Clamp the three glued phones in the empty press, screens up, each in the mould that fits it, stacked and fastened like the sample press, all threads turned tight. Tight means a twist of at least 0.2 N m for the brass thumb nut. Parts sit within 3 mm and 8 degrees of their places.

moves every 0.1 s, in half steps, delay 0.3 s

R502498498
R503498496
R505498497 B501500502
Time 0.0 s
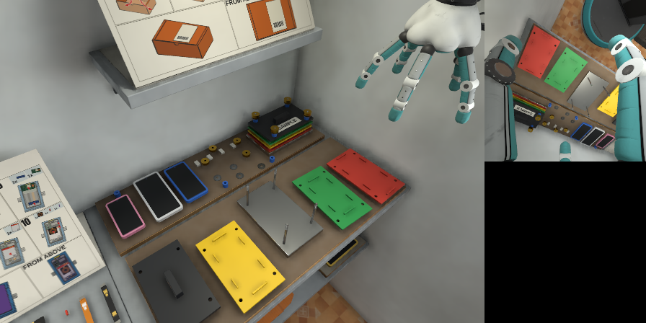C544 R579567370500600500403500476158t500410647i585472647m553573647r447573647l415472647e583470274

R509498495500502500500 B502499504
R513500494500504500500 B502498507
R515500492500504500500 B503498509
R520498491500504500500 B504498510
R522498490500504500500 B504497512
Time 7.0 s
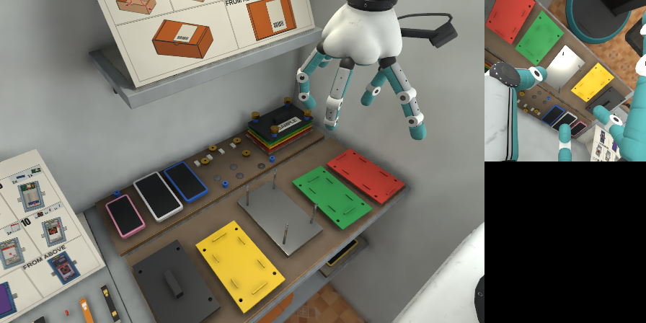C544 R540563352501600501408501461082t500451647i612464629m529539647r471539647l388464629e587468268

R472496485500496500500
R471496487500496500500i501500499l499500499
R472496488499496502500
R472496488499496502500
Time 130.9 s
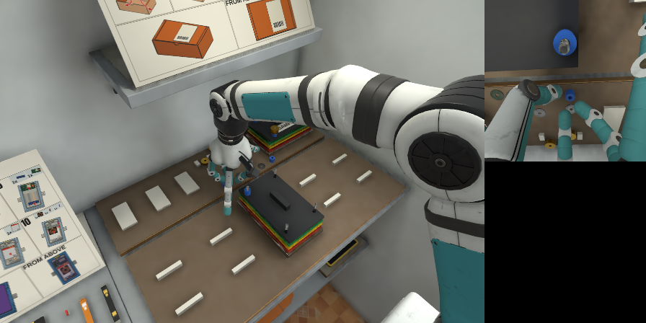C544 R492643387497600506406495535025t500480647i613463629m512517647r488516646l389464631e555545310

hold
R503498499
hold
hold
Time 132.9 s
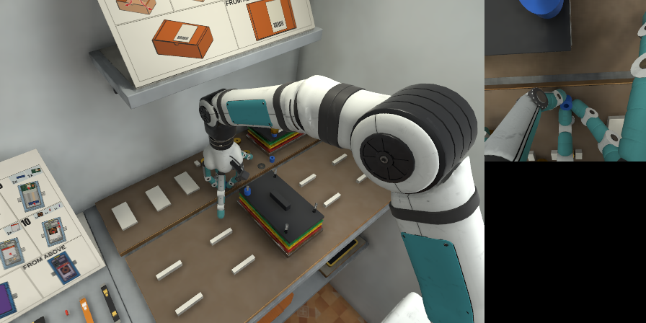C544 R488652389500600500406500535012t500488647i612464630m509512648r491512647l390464632e549550316

R511464497501498506500t500509495i494502505m494493495l502501502
R522460490503498511500i494502504r506494496
R533462485503500514500i494502504
R538466484505500515500i493502504l501500500
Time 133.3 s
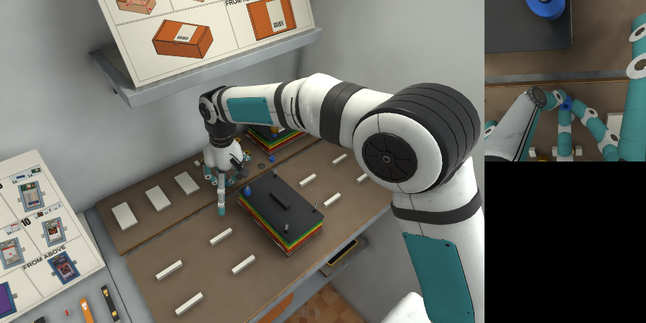C544 R489649389500600500406500535010t500488647i605466636m509511647r491511646l399467639e549550316

R537470485503500514500i493502504
R535470489500500512500i493502504l502501501
R531472491498498508500i493502504l505502503
R530474493497498505500
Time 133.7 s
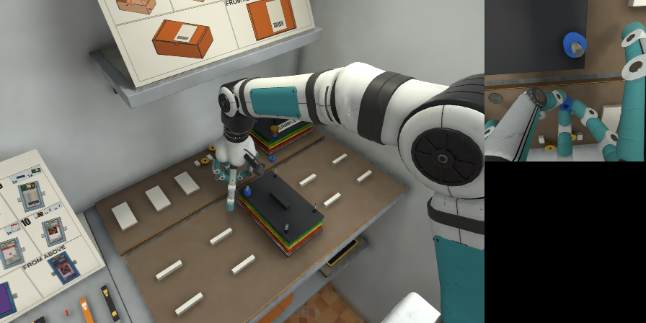C544 R495641386490599503407489534011t500488647i597469641m508512647r491511647l401468640e558543309

R534476490495500504500
R543474487494500501500l504501502
R560472476493498500500
R578472466492498498500
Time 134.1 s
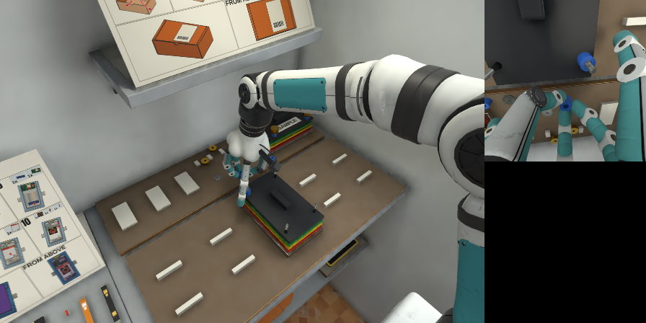C544 R502635384483599501407484534011t500488647i590471645m508512647r491511647l405469643e565539303

R583474457493498496500l502501501
R579480455495498492500
R564486462496500491500
R544492471498500492500l502500501
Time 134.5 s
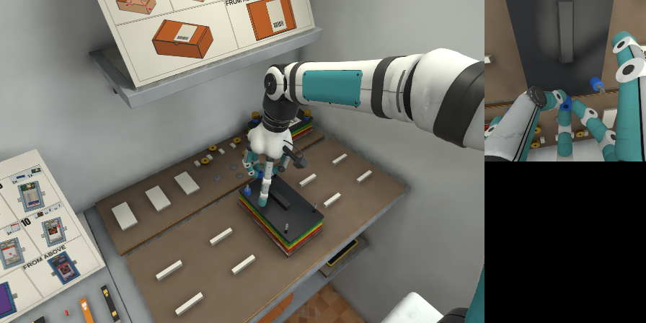C544 R515630378484599497407486534011t500489647i589471645m508512647r491511647l408470644e571536297

R537494474500500493500
R541494469501498491500
R551494459504498490500
R561494451506500487500
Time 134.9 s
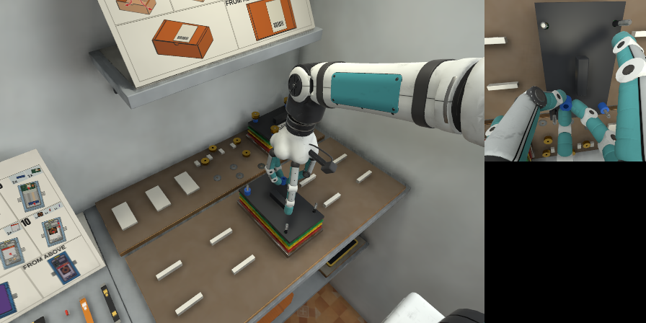C544 R527628371489599495406491533011t500489647i589471645m508512647r491511647l409471645e577534288

R556492455506500487500
R542494467504500490500
R523498481
R509498494
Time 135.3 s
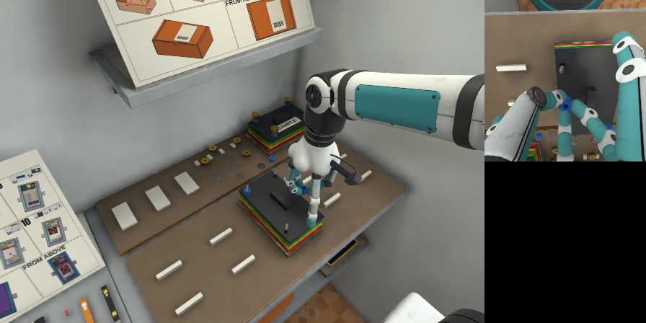C544 R539627361497600499406498533011t500489647i589471645m508512647r491511647l410471645e582533277

R503500499
hold
hold
hold
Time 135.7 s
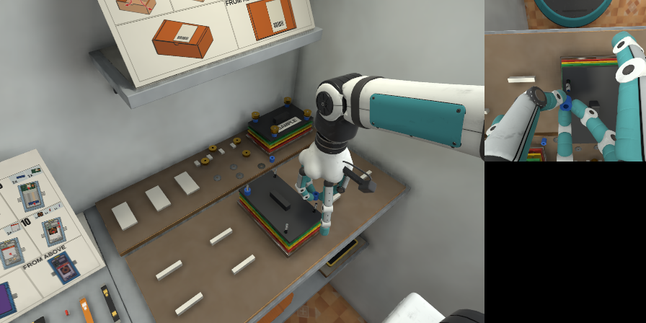C544 R543626358500600500405500533011t500489647i589471645m508512647r491511647l410471645e585533271

R505500489
R508504479
R508504484
R503504495
R499506502
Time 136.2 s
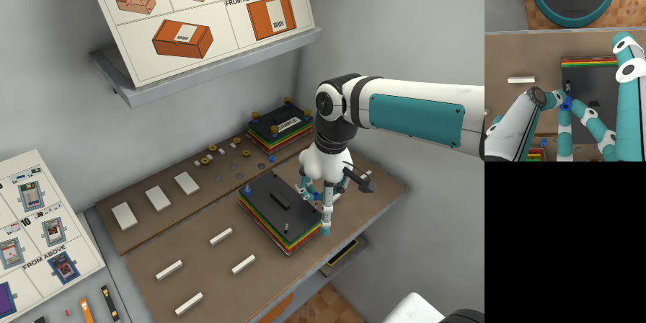C544 R543627356500600499405500533011t500489647i589471645m508512647r491511647l410471645e586533269

R499506502
R501506503
R502508501
R502516501
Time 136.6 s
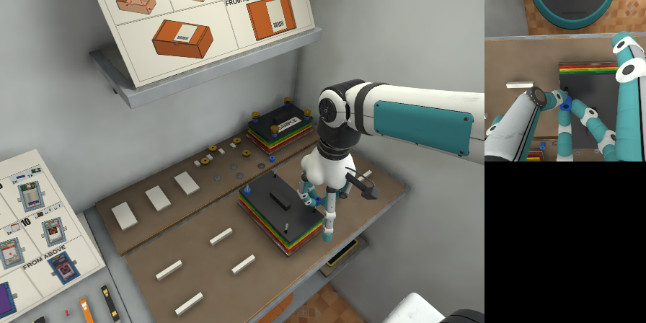C544 R544628355500600500405500533011t500489647i589471645m508512647r491511647l410471645e586533269

R503526499
R503530499
R501528498t500507497m496495497r505495497
R500516500t500502499m499498499r502498499
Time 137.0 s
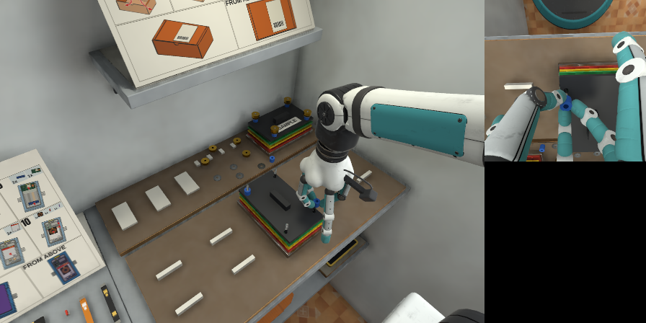C544 R544630355500600499405500533011t500489647i589471645m508512647r491511647l410471645e586533270

Rt500499500m500501500r500501500
hold
Rm500501500r499501500
Rt500499499m501501499
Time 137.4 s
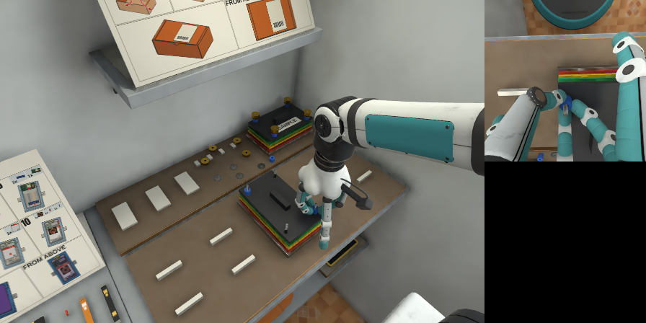C544 R544636355500600499405500533012t500488647i589471645m509512647r491511647l410471645e585533272

Rt500497499m502502499r498502499
Rt500492499i508497496m504505499r497505499l492498496
Rt500494500i513496492m503504500l487496492
Ri513496492m501502500r499503500l487496492
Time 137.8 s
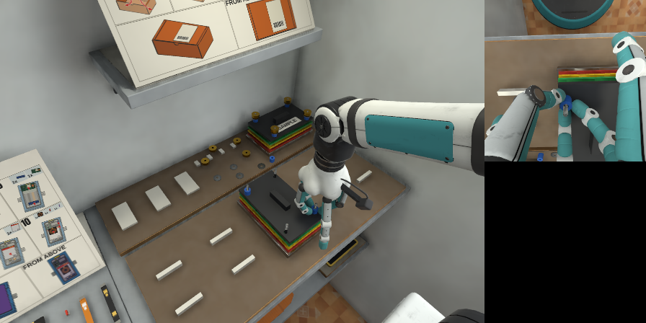C544 R544636355500600499405500533014t500487647i589471645m509513647r490513647l410471645e585533272

R503488499i512496491l488496492
R503470499t500498500i512496491m500501500r500501500l489496491
R502462504502504501500t500495500i509497492m503503500r498503500l491497493
R504462509502510501500t500492500i506498495m505506500r495506500
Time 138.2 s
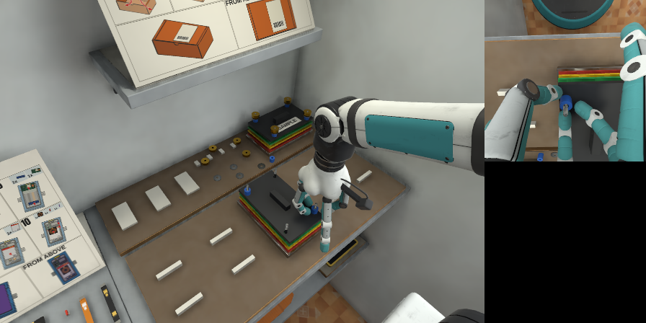C544 R544636355500600499405500533025t500480646i600468639m512517646r488517646l400467639e585533272

R506472518502522501500t500490500m506508500r494508500l497499497
R504486528502538504500t500489500i503499497m507509500r493510500
R502498534502546504500t500489500i502499498m507510500r493510500l499500499
R501504536504548505500t500489500m507510500r493510500
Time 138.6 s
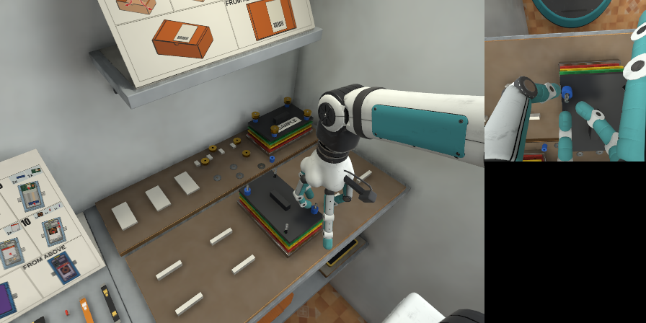C544 R544629356499600500407499536032t500475646i610464631m514519646r486519646l389464631e586533269

R501504533503546507500t500489500m507510500r493510500
R500504531503542507500t500489500i501500499m507510500r493510500
R497504531503542507500t500489500m507510500r493510500
R497506531503544507500t500489500m507510500r493510500
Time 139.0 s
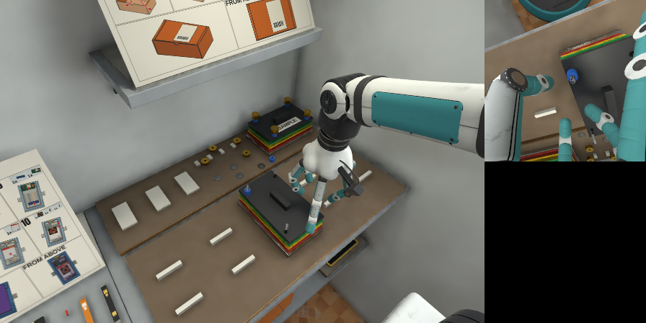C544 R544628364497600503426495567063t500460646i612463630m523532646r477532646l388463629e584533273

R498506534503546507500t500489500m507510500r493510500
R500504535503548507500t500488500m507510500r493510500
R499504537502548508500t500488500m507510500r493509500
R498504534502546508500t500489500m507509500r493509500
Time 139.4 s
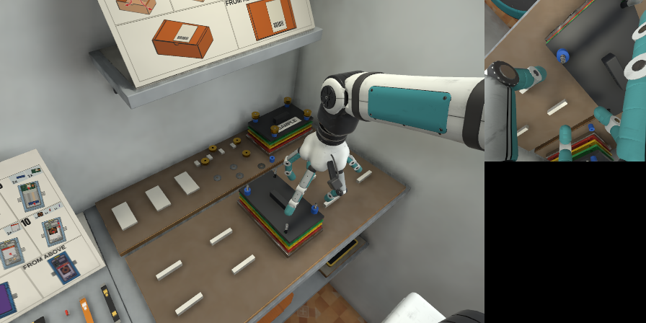C544 R543629370494600506448492585087t500448646i611464631m530542646r470542646l387464629e582533277

R498504534502546508500t500489500m507509500r493509500
R498504534501546510500t500489500m507509500r493510500
R499504532503544511500t500490500m506508500r494508500
R500502531503542511500t500494500
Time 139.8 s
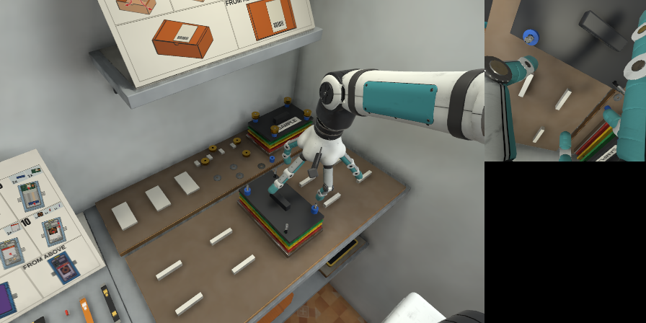C544 R542630378491599510482489598116t500433646i611464631m539553647r462553646l387464629e581533282

R498502529501542510500
R499502532500544512500r499501500
R498504534500546512500
R498502534499546513500
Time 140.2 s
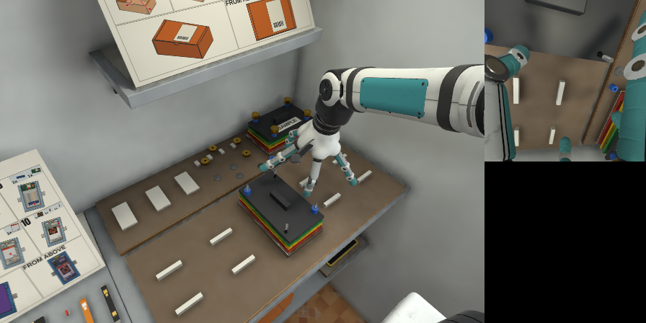C544 R542631385488598514516488598140t500421647i611464631m546563647r454563647l387464629e579534286

R496502533499544513500
R498502534501544514500
R498502534499546516500
R499502532498546515500
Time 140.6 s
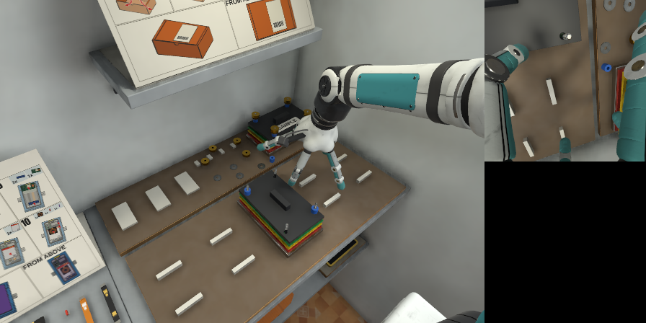C544 R541632393485597518549492587142t500420647i611464631m546564647r453564646l387464629e578534291

R499500532498544515500
R497500531498544518500
R496500533498544518500
R496500533496544518500
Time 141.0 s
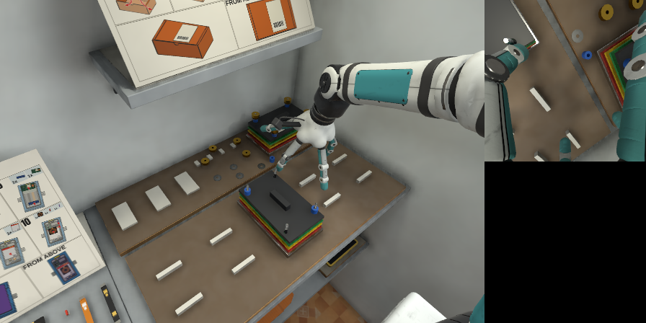C544 R540633400481596522576500564142t500420647i611464631m546564647r453564646l387464629e577535295

R499500532496542518500
R502500532496542518500
R502500532496542518500
R500500531495540520500
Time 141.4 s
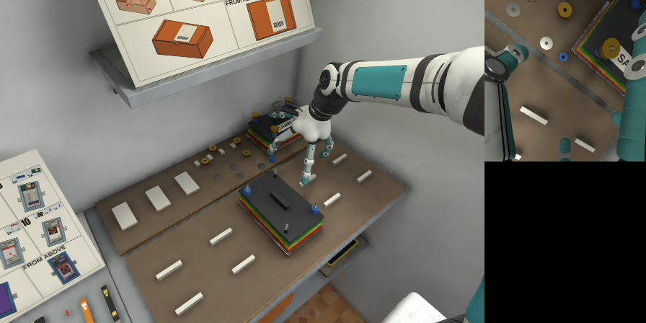C544 R539633409477593527594514531142t500420647i611464631m546564647r453564647l387464629e576537301

R500500531493540519500
R502500532493540519500
R503504533494540517500
R504506535494542517500
